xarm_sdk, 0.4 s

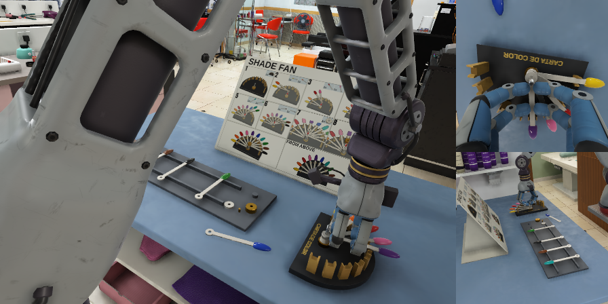R 747 -199 35, 0 0 -100, 98 18 0, 3, tips 18 -10 130, 18 10 131, -18 10 131, -18 -10 131. Base. Camera 267 -215 437, 76 45 -48, 54 -84 6
arm.set_servo_cartesian([747.1, -199.1, 35.3, -180.0, 0.2, 100.4])
arm.set_gripper_position(23)
arm.move_thumb(18.4, -9.8, 130.2)
arm.move_index(18.4, 9.6, 130.6)
arm.move_middle(-18.4, 9.7, 130.5)
arm.move_ring(-18.4, -10.1, 130.7)
base.move(0.0, 0.0, 0.0)

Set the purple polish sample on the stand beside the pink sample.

arm.set_servo_cartesian([747.2, -199.1, 29.7, -180.0, 0.2, 100.4])
arm.set_gripper_position(4)
arm.move_thumb(18.4, 3.2, 121.2)
arm.move_index(18.4, -11.4, 115.6)
arm.move_middle(-18.4, -11.4, 115.5)
arm.move_ring(-18.4, 11.9, 114.7)
